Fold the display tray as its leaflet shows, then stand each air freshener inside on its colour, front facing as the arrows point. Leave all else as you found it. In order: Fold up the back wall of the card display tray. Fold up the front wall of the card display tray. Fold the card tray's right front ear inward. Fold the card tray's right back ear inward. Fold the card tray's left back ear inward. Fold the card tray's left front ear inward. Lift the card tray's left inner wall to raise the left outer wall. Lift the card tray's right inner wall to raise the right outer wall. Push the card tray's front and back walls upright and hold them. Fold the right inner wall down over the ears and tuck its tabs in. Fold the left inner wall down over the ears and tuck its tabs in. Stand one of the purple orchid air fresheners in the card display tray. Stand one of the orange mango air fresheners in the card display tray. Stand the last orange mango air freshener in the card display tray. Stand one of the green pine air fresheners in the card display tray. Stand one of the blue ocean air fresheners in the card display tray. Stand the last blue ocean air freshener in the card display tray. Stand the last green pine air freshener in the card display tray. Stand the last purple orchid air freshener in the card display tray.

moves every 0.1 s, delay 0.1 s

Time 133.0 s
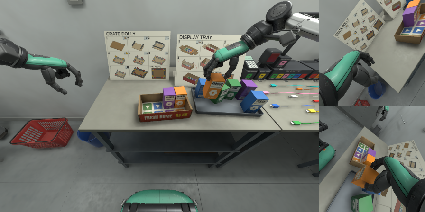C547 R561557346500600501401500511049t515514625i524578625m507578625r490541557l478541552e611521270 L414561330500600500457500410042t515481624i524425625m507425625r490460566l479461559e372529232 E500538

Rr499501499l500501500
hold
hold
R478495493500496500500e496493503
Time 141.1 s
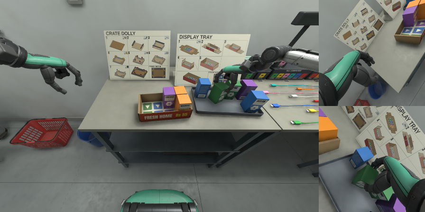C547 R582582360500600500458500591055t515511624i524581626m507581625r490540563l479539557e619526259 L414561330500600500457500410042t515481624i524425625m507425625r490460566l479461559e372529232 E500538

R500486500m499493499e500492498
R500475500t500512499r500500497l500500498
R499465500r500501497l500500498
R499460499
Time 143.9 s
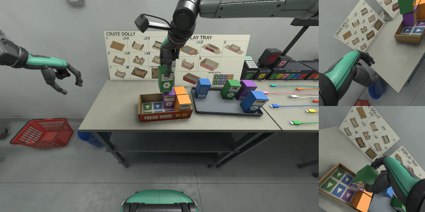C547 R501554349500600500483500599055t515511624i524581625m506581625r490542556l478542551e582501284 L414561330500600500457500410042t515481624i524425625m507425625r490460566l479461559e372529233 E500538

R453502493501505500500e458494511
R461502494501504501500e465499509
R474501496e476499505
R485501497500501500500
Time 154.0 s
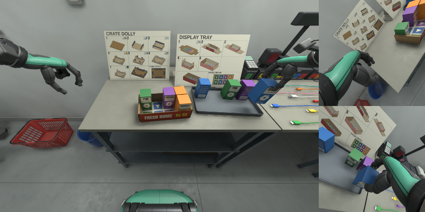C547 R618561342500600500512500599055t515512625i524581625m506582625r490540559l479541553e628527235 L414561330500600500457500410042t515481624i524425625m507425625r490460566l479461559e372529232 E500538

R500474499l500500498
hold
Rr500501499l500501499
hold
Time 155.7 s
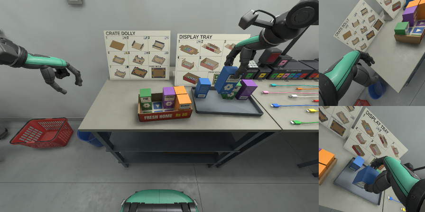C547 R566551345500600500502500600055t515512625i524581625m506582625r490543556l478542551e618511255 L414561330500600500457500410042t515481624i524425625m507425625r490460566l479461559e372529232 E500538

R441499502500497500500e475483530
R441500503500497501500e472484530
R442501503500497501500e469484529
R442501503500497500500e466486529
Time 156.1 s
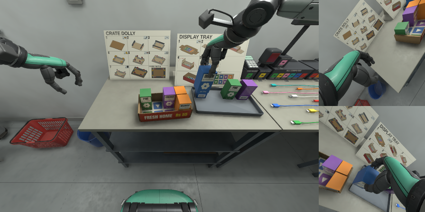C547 R542552346500600500498500600055t515512625i524581625m506582625r490543556l478542551e606504268 L414561330500600500457500410042t515481624i524425625m507425625r490460566l479461559e372529232 E500538

R441502502501497500500e463488528
R441503503501497501500e461492527
R442503503500497501500e459494525
R446503503500497500500e459494521
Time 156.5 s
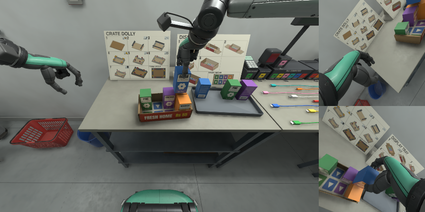C547 R517553347500600500494500600055t515512625i524581625m506582625r490543556l478542551e590500279 L414561330500600500457500410042t515481624i524425625m507425625r490460566l479461559e373529233 E500538

R452502502501497500500
R464501501
R477500501
R489499500500499501500
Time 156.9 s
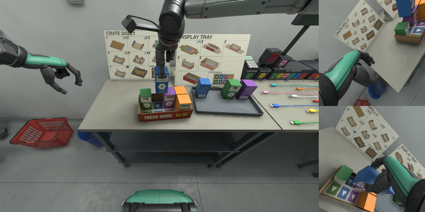C547 R499554348500600500491500600055t515512625i524581625m506582625r490543556l478542551e578499285 L414561330500600500457500410042t515481624i524425625m507425625r490460566l479461559e373529232 E500538

R496499500
hold
hold
hold
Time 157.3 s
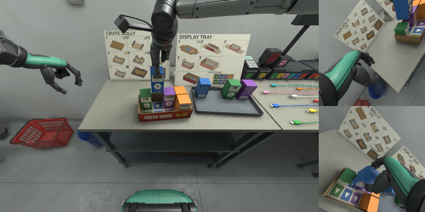C547 R497554348499600500490500599055t515512625i524581625m506582625r490543556l478542551e577499285 L414561330500600500457500410042t515481624i524425625m507425625r490460566l479461559e372529232 E500538

hold
hold
R502500499
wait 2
R500499500
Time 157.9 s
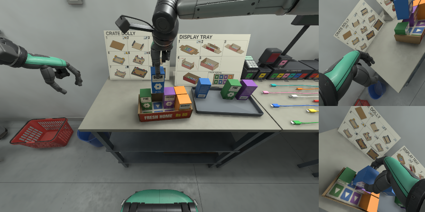C547 R498554348499600500490500599055t515512625i524581625m506582625r490543556l478542551e577500285 L414561330500600500457500410042t515481624i524425625m507425625r490460566l479461559e372529232 E500538

hold
R500500500
R500505498
R501510496
R501514497500501500500
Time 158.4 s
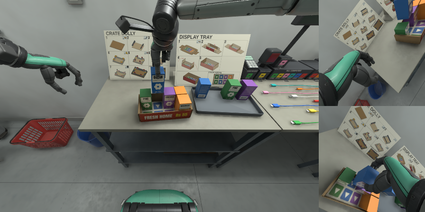C547 R498556348499600500490500599055t515512625i524581625m506582625r490543556l478542551e578500285 L414561330500600500457500410042t515481624i524425625m507425625r490460566l479461559e373529232 E500538

R501516499
R500520500e497504503
R500523500
R500524499
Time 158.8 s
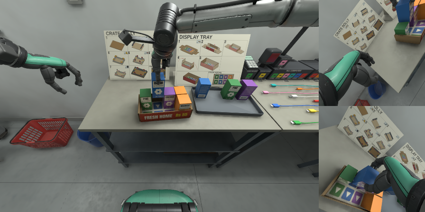C547 R498563348500600500491500600055t515512625i524581625m506582625r490543556l478542551e577502286 L414561330500600500457500410042t515481624i524425625m507425625r490460566l479461559e372529232 E500538

R500523499
R501525501
R501527502
R501527502e495509505
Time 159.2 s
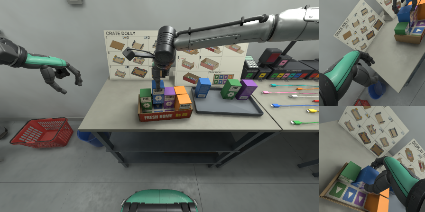C547 R498574348499600500490500600055t515512625i524581625m506582625r490543556l478542551e577507288 L414561330500600500457500410042t515481624i524425625m507425625r490460566l479461559e372529232 E500538

R500523502
R500517501
R500512500t501509499i500496500m500496499
Rt500503500i500499500m500499500
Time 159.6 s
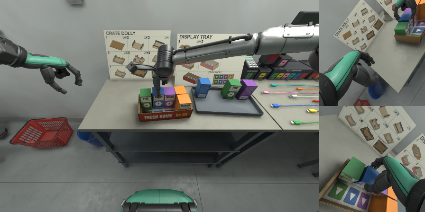C547 R498582348499600500490500600055t515511624i524581625m506581625r490543556l478542551e576510290 L414561330500600500457500410042t515481624i524425625m507425625r490460566l479461559e373529232 E500538

R501504500500500499500t499500500i500501500m500501500
Rt500499500i500501500m500502500
Rt500499500i500502500m500502500
Rt500498500i500503500m500503500
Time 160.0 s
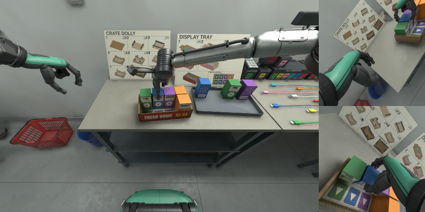C547 R498584348500600500490500600059t515509624i524582625m506583625r490543556l478542551e575510290 L414561330500600500457500410042t515481624i524425625m507425625r490460566l479461559e373529232 E500538

Rt500496500i500505500m500505500r500499501l500499501
Rm500504500r500499502
Rt500498500m500502500r500498506l500499504
Rr500499504l501499504
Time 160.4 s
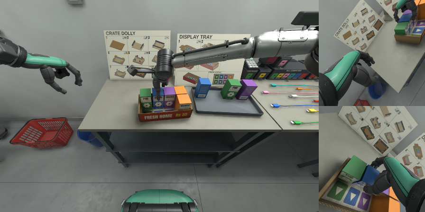C547 R498584348500600500490500600067t515506624i524587625m506588625r490542558l478540552e575510290 L414561330500600500457500410042t515481624i524425625m507425625r490460566l479461559e372529232 E500538

R500496500r500499507l501499506
R500480500
R503464500500502500500t500503500i500498500m500498500r500499504l501499504
R514463504500510500500t500504500i500497500e503481492
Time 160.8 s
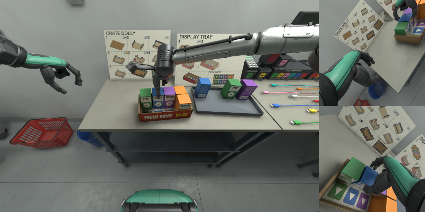C547 R498576349500600500491500600067t515506624i524587625m506587625r490540565l478539558e577507288 L414561330500600500457500410042t515481624i524425625m507425625r490460566l479461559e373529232 E500538

R527472509500520499500t500502500i500498500m500498500r500500501e502484493
R538483514500529499500t500503500i500498500m500498500e502490495
R543490515500534500500t499500500i500500501m500499500e501496498
R546493516500536500500i500501500e501498499
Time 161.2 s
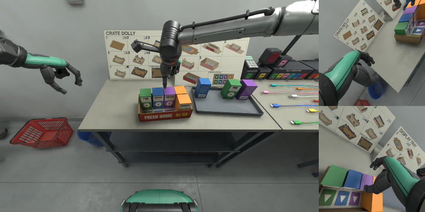C547 R512568354500600500528500596061t515509624i524585625m506585625r490540566l479539559e578503286 L414561330500600500457500410042t515481624i524425625m507425625r490460566l479461559e373529232 E500538

R547495516500537499500t500499500i500501500e497500501
R547497516500537499500e495501502
R546501516500536499500e494505504
R546502517500536499500e493507505
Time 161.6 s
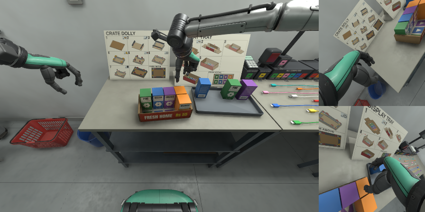C547 R532566360500600500572500569062t515508624i524586625m506585625r490540566l479539559e577503287 L414561330500600500457500410042t515481624i524425625m507425625r490460566l479461559e373529232 E500538

R547505517500536499500e491511507
R547507516500536500500e489514509
R545508516500535500500e486516510
R540507514500532499500
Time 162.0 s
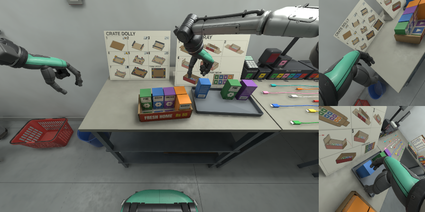C547 R551569367500600500597500524062t515508624i524586625m506585625r490540566l479539559e573509290 L414561330500600500457500410042t515481624i524425625m507425625r490460566l479461559e372529232 E500538

R534506512500527499500
R523503508501518499500
R514502504501510499500
R506501501
